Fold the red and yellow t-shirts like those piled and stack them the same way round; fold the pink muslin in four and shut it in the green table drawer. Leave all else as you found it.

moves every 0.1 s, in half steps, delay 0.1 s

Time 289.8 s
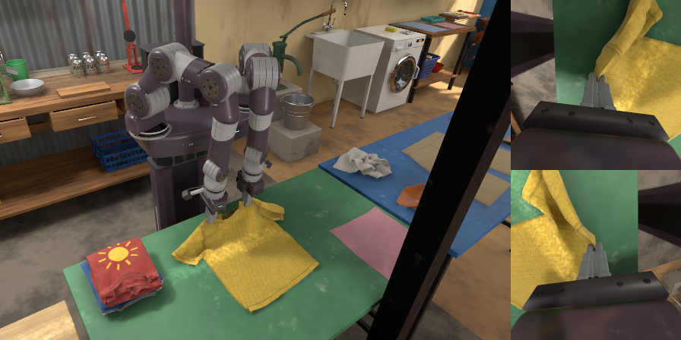C533 R473706489489598513447483583003e483580480 L504705513491599512563515424004e510579498

R496500501e518502489
Re518502489
Re519502491
Re519502491
hold
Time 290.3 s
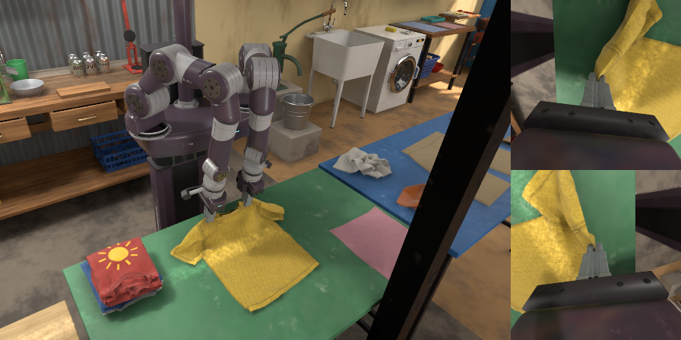C533 R472706489488598514446482582003e483580480 L504705513491599512563515424004e510579498

hold
hold
hold
hold
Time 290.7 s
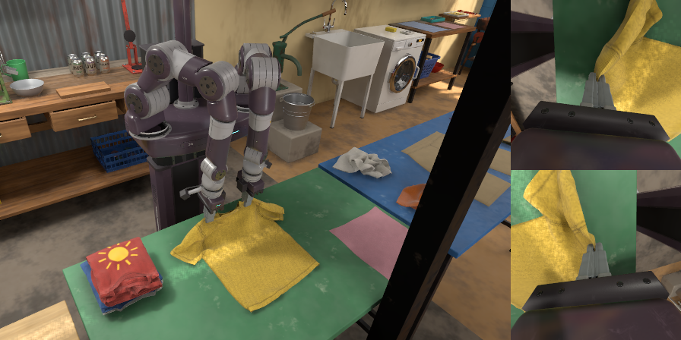C533 R472706489490599512446484582003e481580481 L504705513491599512563515424004e510579498

hold
hold
hold
hold
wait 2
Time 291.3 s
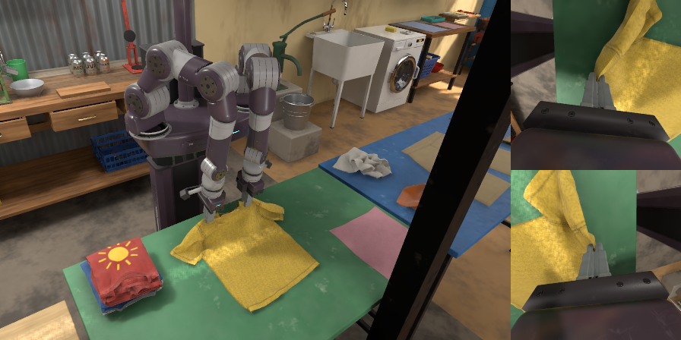C533 R472706489489599512446484582003e481580481 L504705513491599512563515424004e510579498

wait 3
R493498512500496500500 L492500510502504501500
R485500522502494500500 L485500522503508503500
R480500529504490499500 L479502532503512505500
R476500537506486499500 L476504537505516505500
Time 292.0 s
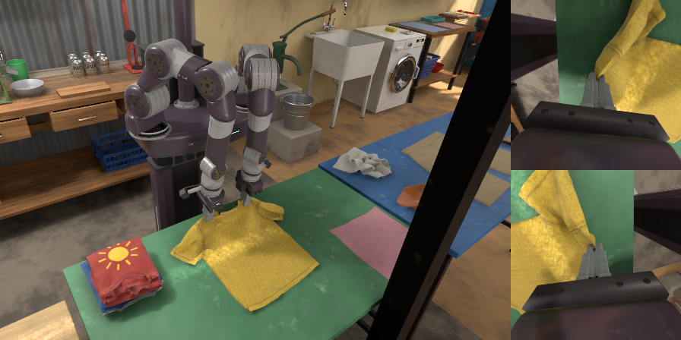C533 R470706492489599513444483581003e480580483 L502706515490599514560517422004e509580498

R476506537506484499500 L476512537504516507500
R475516533506484501500 L477518532504514507500
R478524528509484502500 L478524530504514507500
R481528525509484502500 L480528527504514507500
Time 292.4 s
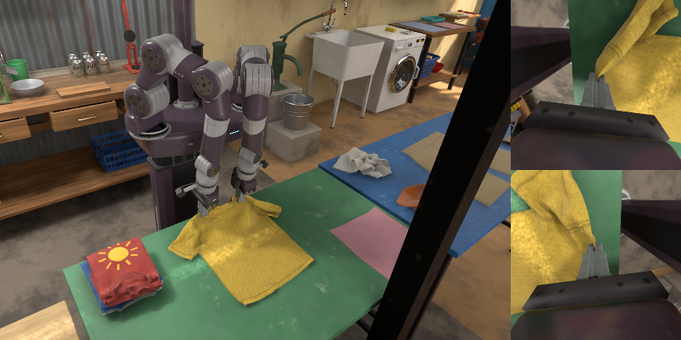C533 R465708499488598516435480573003e477583488 L497708523487597518550522416004e506584496

R485530522508484500500 L483530525504514507500
R486532520508484500500 L486532520501514506500
R487534515506484501500 L489536515501514506500
R494534510506484499500 L492536510502516508500
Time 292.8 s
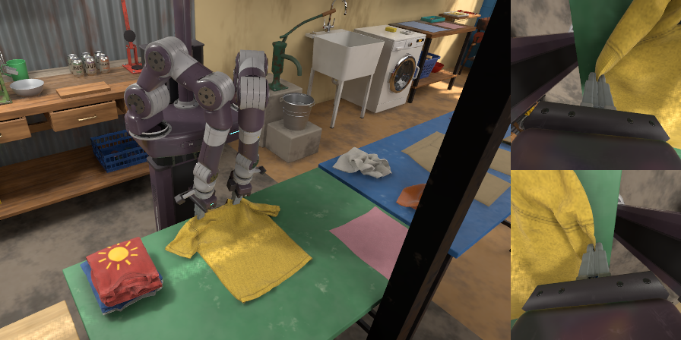C533 R462715503485597521427475563003e478591489 L493715528484596522540527412004e504593495

R504490499498502499500 L500488500500498498500
L500490502
R499496502
hold
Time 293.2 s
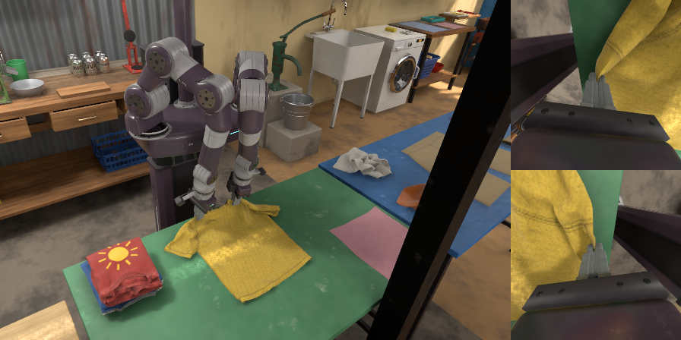C533 R461716504485597521426475563003e478591489 L493716528484596522539527412004e504594495

hold
hold
R499498502500500500531 L499500502500500500530
hold
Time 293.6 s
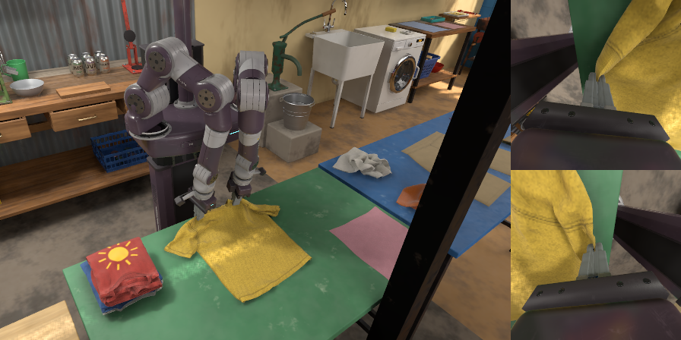C533 R461716504485597521426475563003e478591489 L493716528484596522539527412004e504594495

hold
L500498500
hold
hold
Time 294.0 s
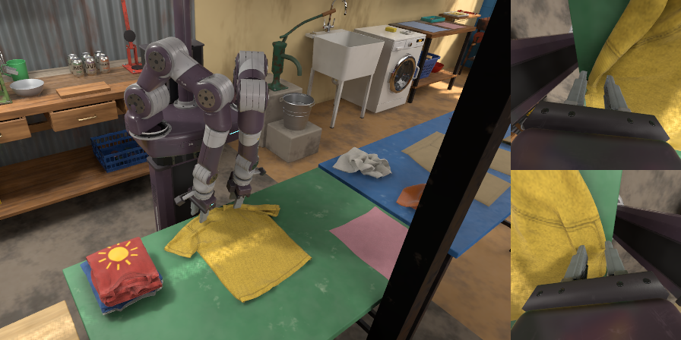C533 R461715504485597521426475563034e478591489 L493716528484596522539527412034e504594495

hold
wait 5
L503498505
L523490519
L547482534500496500500
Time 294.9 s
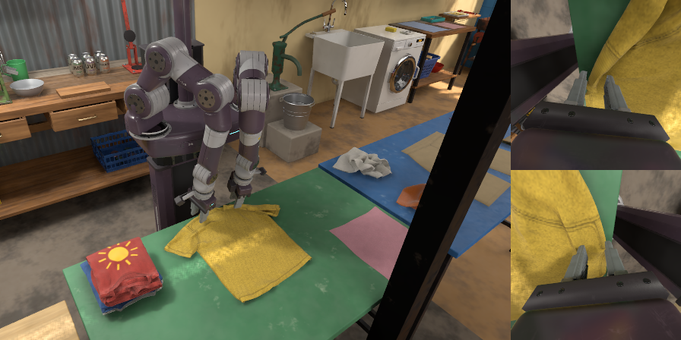C533 R461715504485597521426475563034e478591489 L494715529484596522539527412034e504594495

L563472538497492497500
L570464535497490495500
L568460527498486492500e581452555
L558462519498484490500
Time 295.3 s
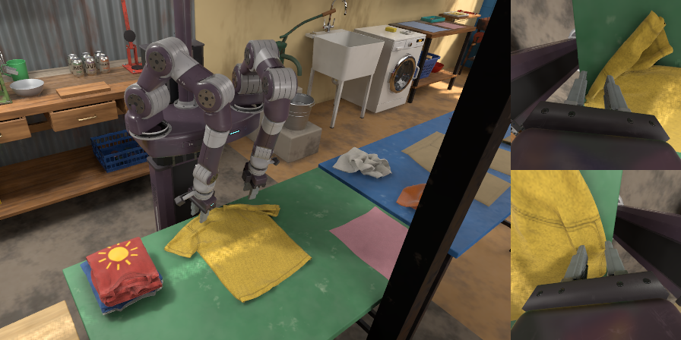C533 R462715504485597521426475563034e478591489 L508709536484597519546524414034e523588504

L533478509
L509492502501496496500
hold
hold
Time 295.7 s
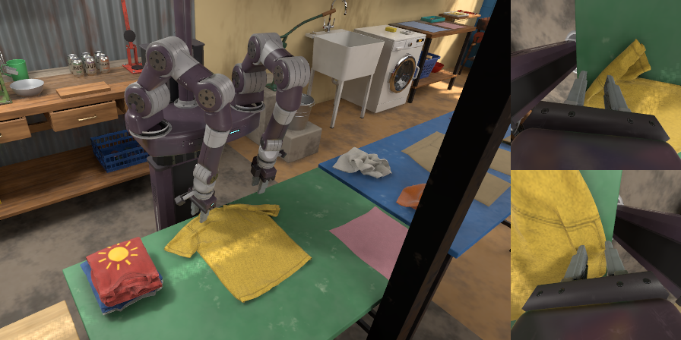C533 R461715504485597521426475563034e478591489 L514705538486598517552522418034e531581512

hold
L500500502
R500494500500502500500 L504496499500498500500
R501488496500504500500 L509492496500494498500
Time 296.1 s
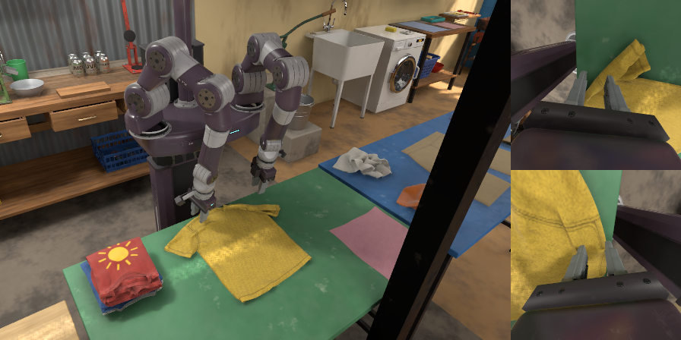C533 R461715504485597521426475563034e478591489 L514705538486597518552522418034e531581512

R503480489499508502500 L515486492499488496500
R506472484497512503500 L522482489499482496500
R511464477497516505500 L529478485499478494500
R515458470497518505500 L535476481498474492500
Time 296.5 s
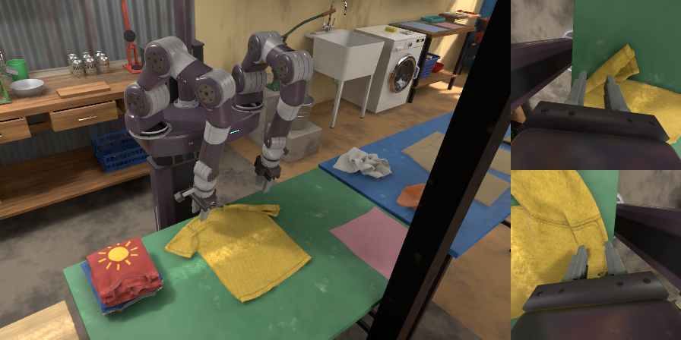C533 R463710501485597520431475568034e479587487 L519702535487598516561520424034e533578514

R516458465497520505500 L536474479500472492500
R518458463497520505500 L536476479500470492500
R519460460497520505500 L534478479498470492500
R521462458497524505500 L534480477498470492500
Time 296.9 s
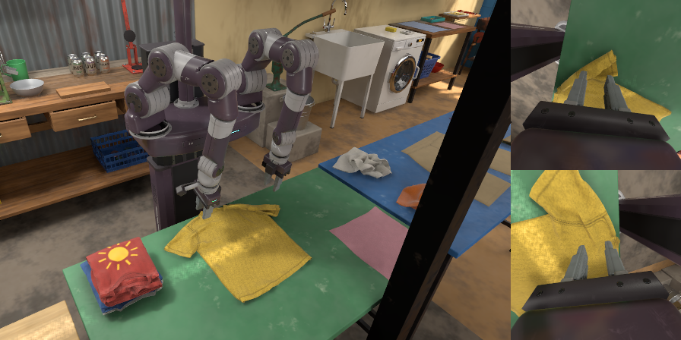C533 R467700493485597520443475578034e482577478 L527697531490599512578515439034e536571518

R522464454495526505500 L532480478498472492500
R523468451493528504500 L530482478496474493500
R523470449490532502500 L528484479497474495500
R527468442490534502500e465466492 L528486479496472493500
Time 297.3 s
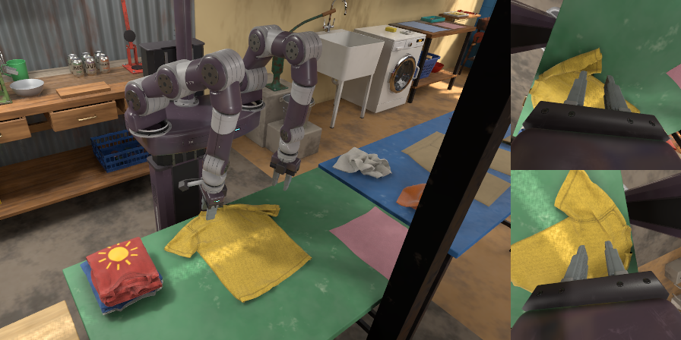C533 R473693482487597519462478590034e484569470 L535693526493599509590510457034e538566522

R532468435491536504500e456470504 L530488478494470493500e498488517
R530470437491536506500e461478509 L528486479494470493500e498490517
R530468437487538507500e469480509 L524486480495470495500e498492511
R532476447488536503500 L521494483497472497500e498498509
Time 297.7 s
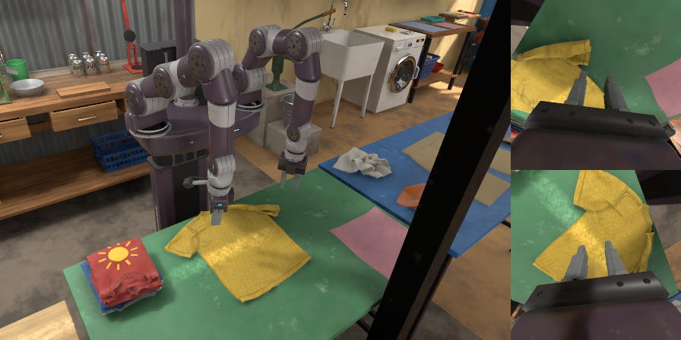C533 R480687469490598515487484598034e478562468 L542690521496600504598504479034e539563524

R535486457489536498500e498498499 L519498485497474497500e498502507
R536490461489536497500 L516498488497476497500e499502504
R534490463489536497500 L514498488499476496500e502502500
R531492466489536497500 L512498489500476498500
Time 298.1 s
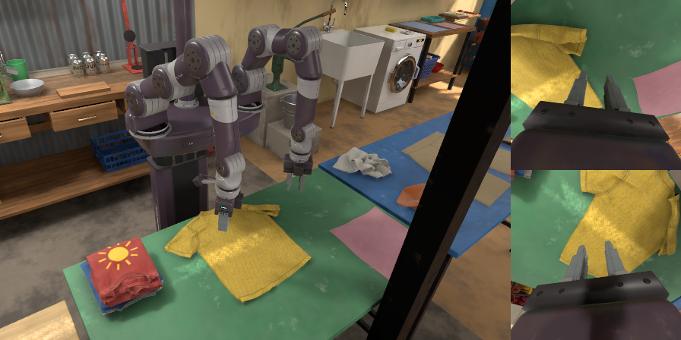C533 R488684459495599509515492599034e476560468 L546690517498600501600502499034e539563526

R529494468489536497500 L512498489498476499500
R526496473491532496500 L508498490498480499500
R522496480493526496500 L504498493498484499500
R515496486493518498500 L501498496500488498500
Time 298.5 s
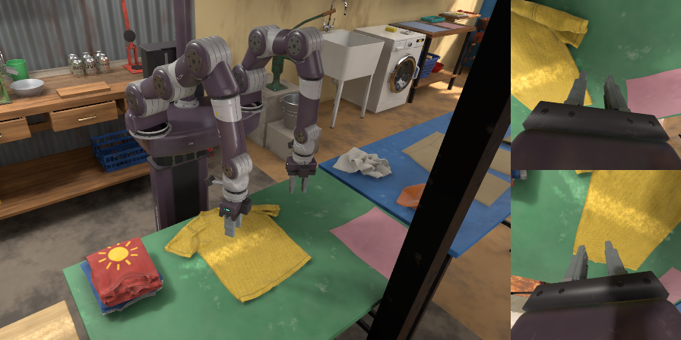C533 R495683452499600503540498592034e476561468 L548690515499600500599501515034e540564525

R508498492495512497500 L500498498500492498500
R503498495 L500498500500496500500
hold
R498498500500500500500
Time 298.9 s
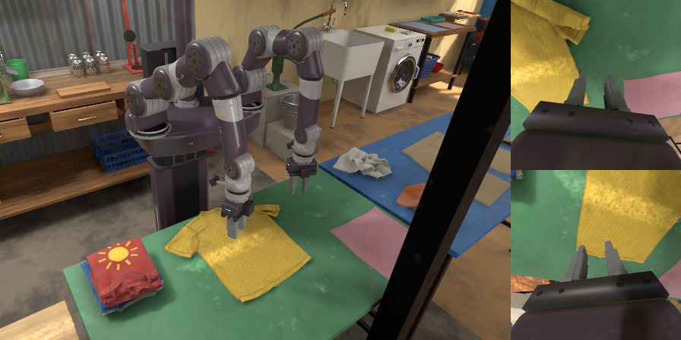C533 R497682450500600500546500589034e476561468 L549690514500600500598500521034e540564525

R499498502
hold
B500500501
B499498507
B497496517
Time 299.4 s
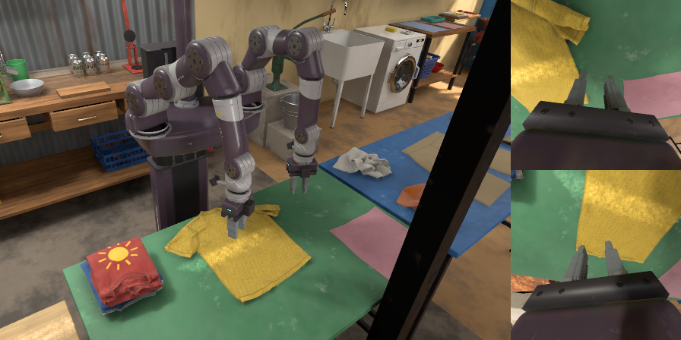C533 R497682450500600500546500589034e476561468 L549690515500600500598500521034e540564525

B495493527
B493490537
B491488547
B490486555
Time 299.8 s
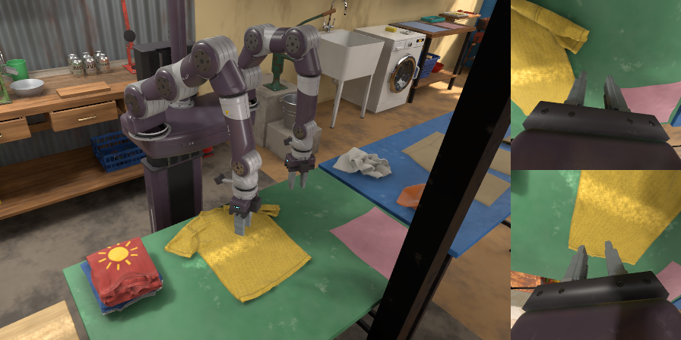C533 R502682455500600500537500593034e479561470 L548690524500600500595500530034e538564532

B490484561
B489482568
B487481573
B487480576
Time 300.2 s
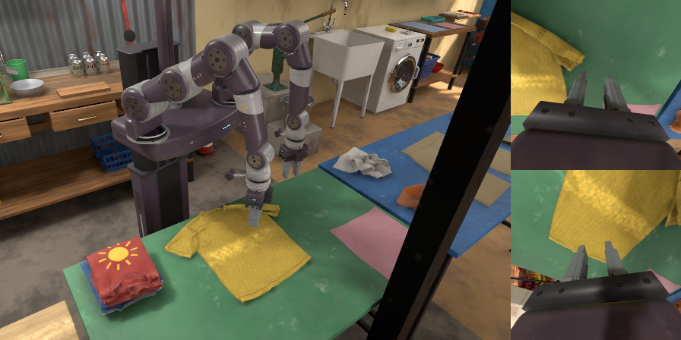C533 R512682465500600500519500598034e486561475 L543690542499600500588500548034e532564547

L496498501 B487480577
B487480577
B487480577
B487480574
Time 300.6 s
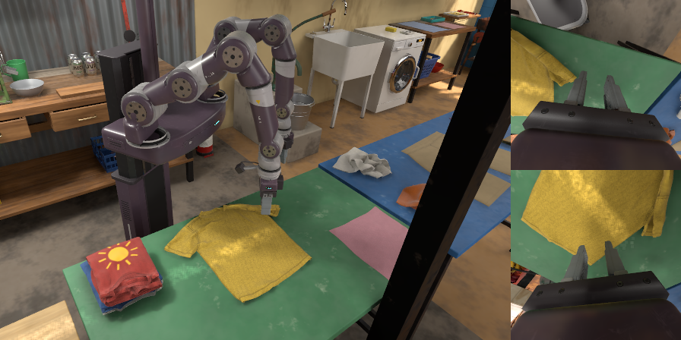C533 R520682480500600500495500600034e492561484 L532690562500600500574500568034e520564564

B488482570
B489483564
B490485557
B491487550
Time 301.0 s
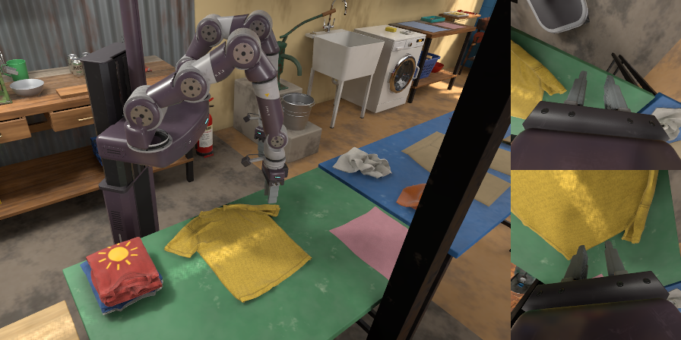C533 R524682494500600500474500597034e496561493 L518690577500600500558500581034e506564577

B493490541
B495492532
B496494521
B498497511
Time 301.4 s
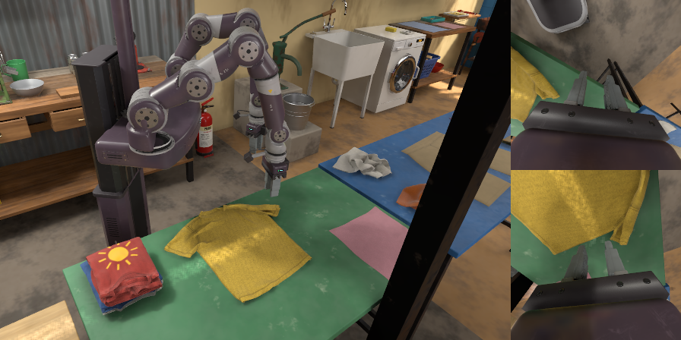C533 R525682503500600500463500593034e498561498 L510690584500600500548500588034e497564583

hold
hold
hold
hold
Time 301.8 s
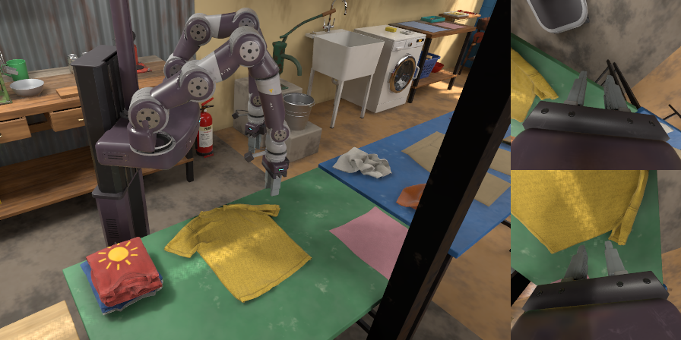C533 R525682503500600500462500592034e498561499 L509690584500600500547500588034e495564584

hold
R504500493500506500506 L500498492500504500500
R511500485500512500500 L503500485500508500500
R519502475500518500500 L505502476500512500500
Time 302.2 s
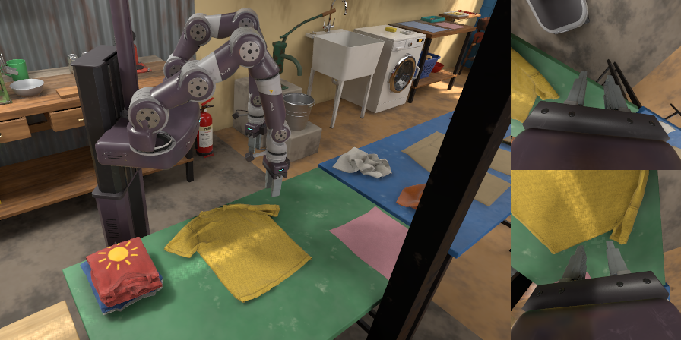C533 R526683502500600500465500594040e498561499 L509690583499600500549500587034e495564583

R525506469500524500500 L507502468500516500500
R530508464500530500500 L506504457500520498500
R533508459500534498500 L504506450500522498500
R533510459500536498500 L503506446500524500500
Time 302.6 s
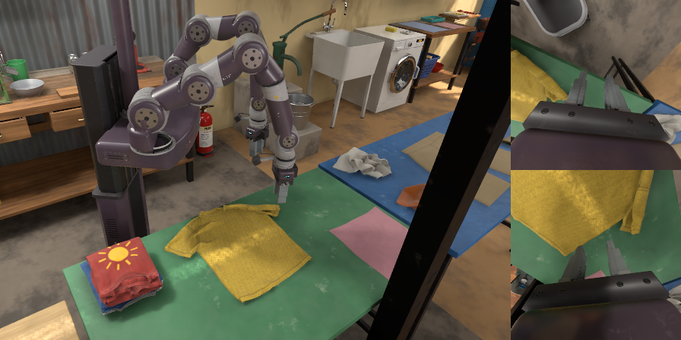C533 R532684496500600500484500599040e501564494 L511691576500600500560500580034e496565578

R536512461500536500500 L505508443500524500500
R534514463500536500500 L502510442500524500500
R532516463498536499500 L502510438500526498500
R533516465498536499500 L496514431498528499500
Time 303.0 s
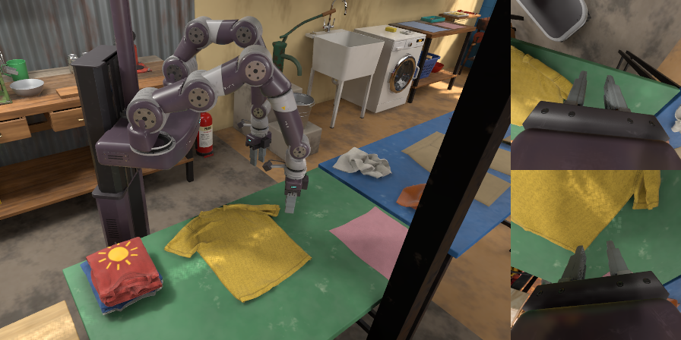C533 R541687487500600501513499599040e504570488 L513694563500600501574500567034e497567568

R533518465500536498500 L494516425498530500500
R531522466500536498500 L491518420500530500500
R529524468500536498500 L489520418500530500500
R526524473500536500500 L490522422498530499500
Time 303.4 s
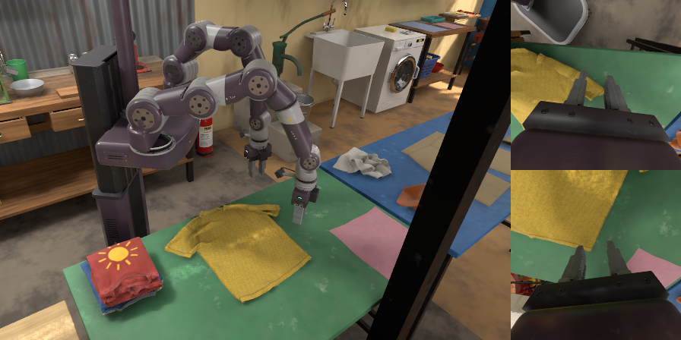C533 R548692479500600500540500592040e507578483 L512698546500600501587500549034e495572555

R523524476500536500500 L489522429498530499500
R520524479500530498500 L490522441498526500500
R516522482500526498500 L490522449498522500500
R513522487500522498500 L491524455498518500500
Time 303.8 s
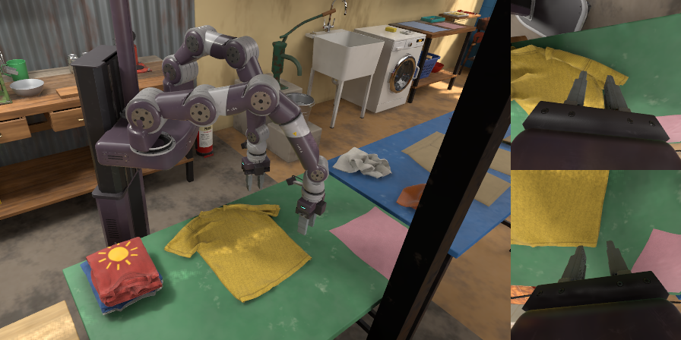C533 R554698474500600501562500579040e510586479 L510703532500600501596500530034e493578544

R512522489498518499500 L492524459498514500500
R510522489498518500500 L491524463498512500500
R508522490500518500500 L493524469500512498500
R504518493500516498500 L494522475500512498500
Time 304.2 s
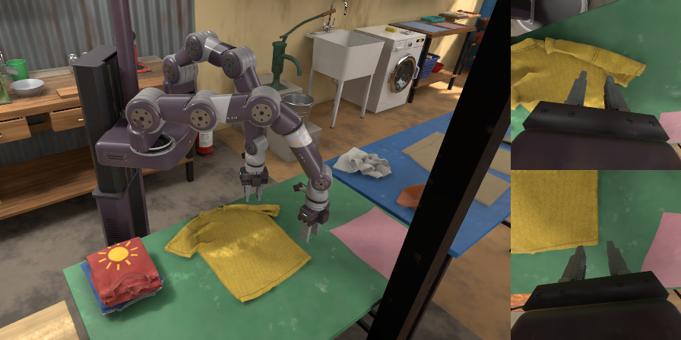C533 R557704471499600500573500568040e511594478 L509709523500600501598500519034e492584537

R501514498500512498500 L495520481498510500500
R500512500500510500500 L495516489498508500500
R500508500500508500500 L497510495
L498504499500502498500
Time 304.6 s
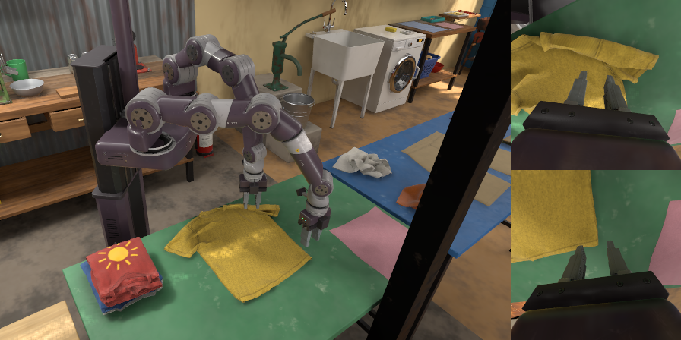C533 R558707470499600500579500561040e512598477 L508713519500600500599500512034e491589534

hold
hold
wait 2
R499498502 L499498502
R499498504 L499498504
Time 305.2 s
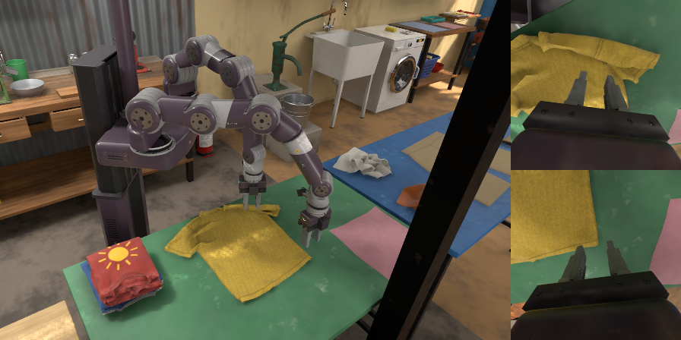C533 R558708470500600500580500561040e512599477 L508714518500600500599499511034e491590533

hold
hold
hold
L498504500
L498510500
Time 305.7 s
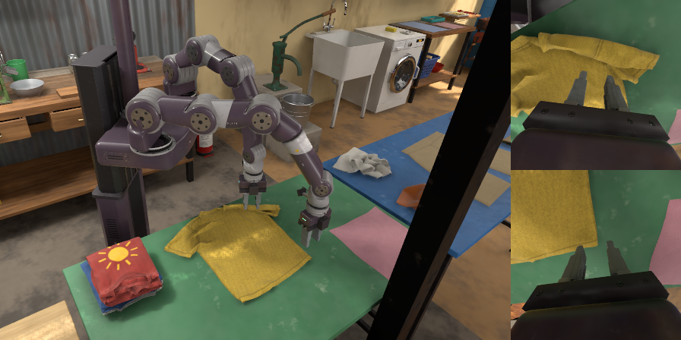C533 R558708470500600500580500561040e512599477 L508714519500600500599499511034e491590534

L498516499
L498520499
L500522498498500500500
L500524500
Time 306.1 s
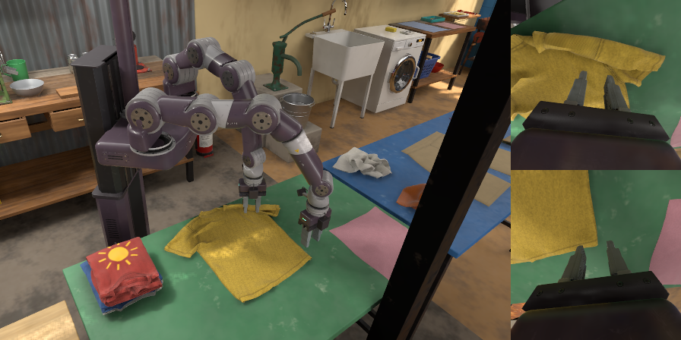C533 R558708470500600500580500561040e512599477 L508718518500600500599500511034e491593533

L499522502
L497518503500500500500
L499512504
L499508506
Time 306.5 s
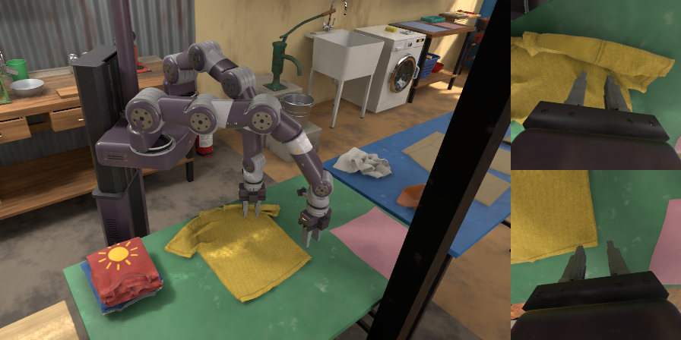C533 R558708470500600500580500561040e512599477 L508723518500600500599500511034e492598533

L497504513
L495500524
L496498534
L495498540
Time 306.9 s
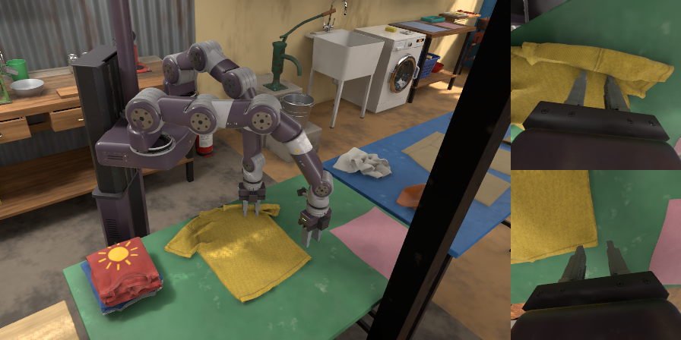C533 R558708470500600500580500561040e512599477 L508724522500600500599500511034e493599534

L494500545
L495500547
L495498548
L494498551
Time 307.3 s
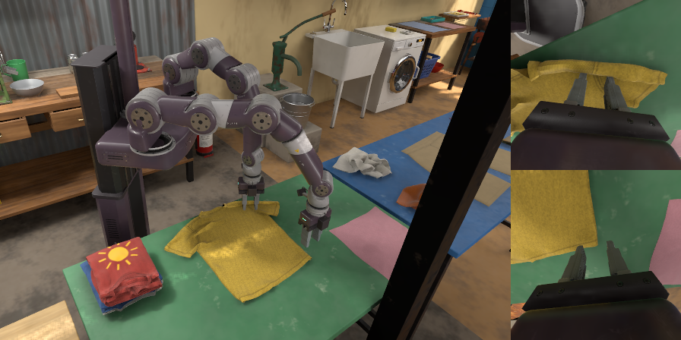C533 R558708470500600500580500561040e512599477 L507724531500600500599500511034e495598539

L494498551
Re502502500 L492498551e503500538
L494496545e499498537
L497492538e501496531
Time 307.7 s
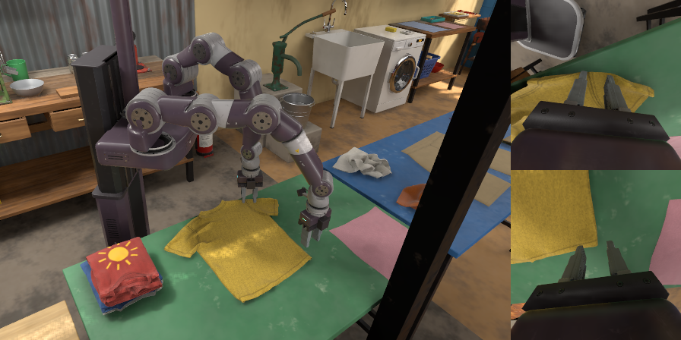C533 R558708470500600500580500561040e512599477 L506724542500600500599500511034e497597546

L499484529500498500500e502486524
L502474518500496500500e501478520
Re498502500 L503466514500496502500e505470513
R496498501 L509462510500494502500
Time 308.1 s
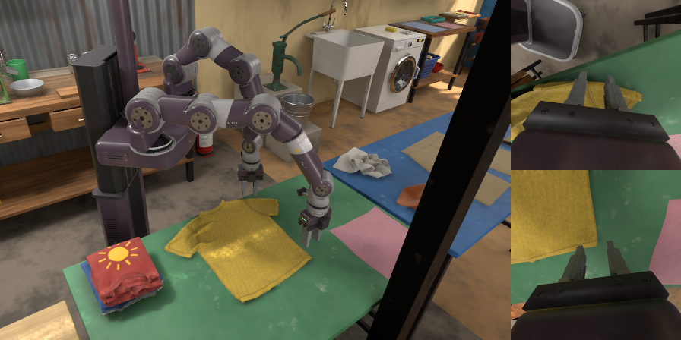C533 R558707470500600500580500561040e512599477 L506719547500600500599500513034e496593552

L529456501500488500500
Re498502500 L551454492500484500500e521464503
L567460480500484500500
L573470468500484500500
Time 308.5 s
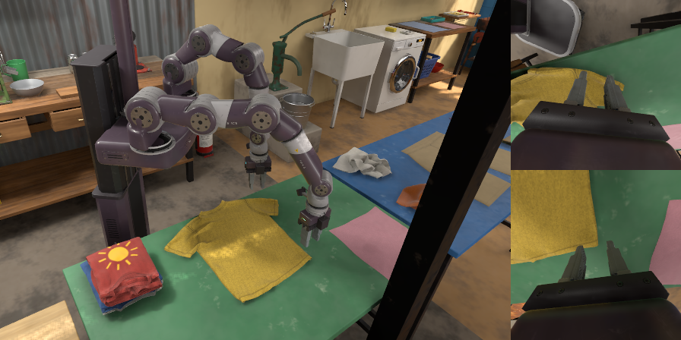C533 R558707470500600500580500561040e512599477 L515710547500600500597500522034e499585554

L567480463500484500500
L559488463500486500500
L550494467500488500500
L541496472500490500500
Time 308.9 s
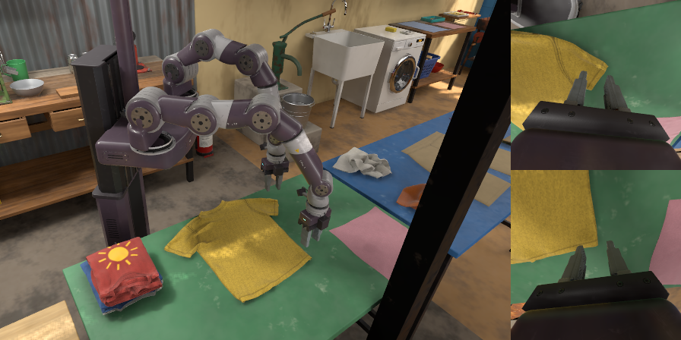C533 R558707470500600500580500561040e511599477 L530707539499600500594501533034e501585552

L531496476500494498500
L522496482500496498500
L510498491
hold
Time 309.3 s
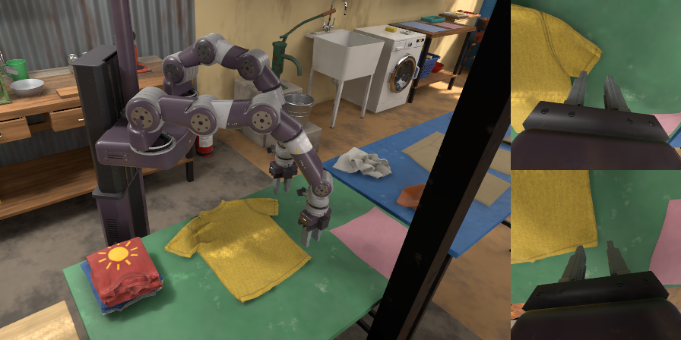C533 R558708470500600500580500561040e511599477 L536706534499600500593500538034e503589550

hold
hold
R498508499500500500494 L496512507
R495518497 L493524514500498500500
R495526495500500498500 L492534518
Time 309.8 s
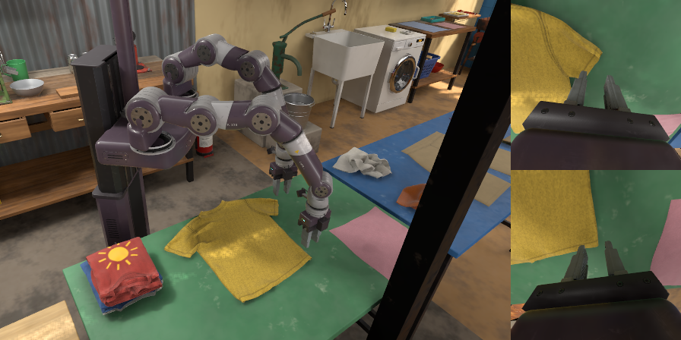C533 R557709470499600500579500561034e512599477 L536708535499600500593500538034e503590550

R495530495 L494536520498498499500
R493532498 L494536516
R496528499 L494534510500498498500
R496528499 L493534506
